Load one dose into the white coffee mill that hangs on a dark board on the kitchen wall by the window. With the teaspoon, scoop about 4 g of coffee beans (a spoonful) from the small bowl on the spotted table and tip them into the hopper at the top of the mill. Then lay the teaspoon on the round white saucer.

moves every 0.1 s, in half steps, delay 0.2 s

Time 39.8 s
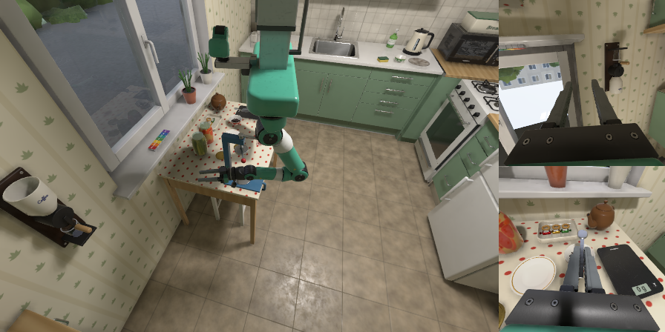C547 R488750625425542551556500583008e530716534 L438712428401510500500500400038e561705430

hold
hold
hold
hold
R502504499497500497500
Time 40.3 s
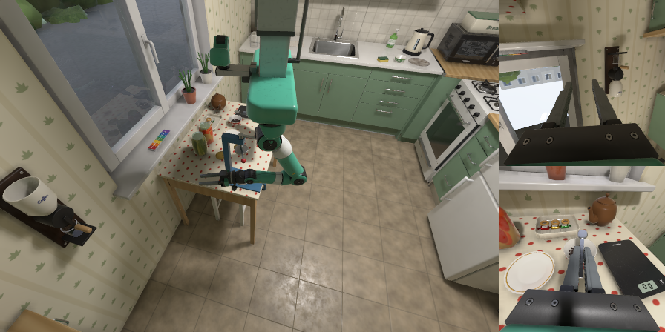C547 R488757625425542551556500583008e530724534 L438719428401510500500500400038e561713430

R505510496495500491500
R509518493489500482500
R512526490485500475500
R513532488481500470500
R515534487478500467500
R514528490482500472500
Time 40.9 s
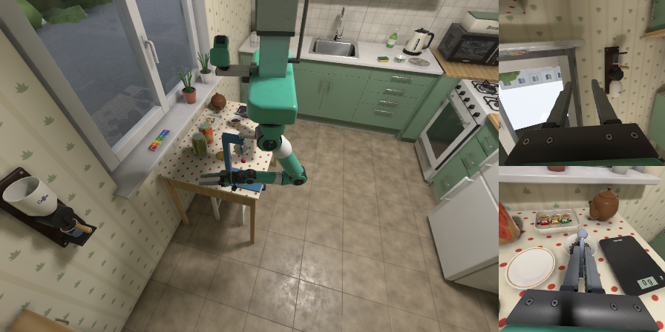C547 R489759624427549549556500583008e530724534 L438719428401510500500500400038e561713430

R512522492485500477500
hold
hold
hold
hold
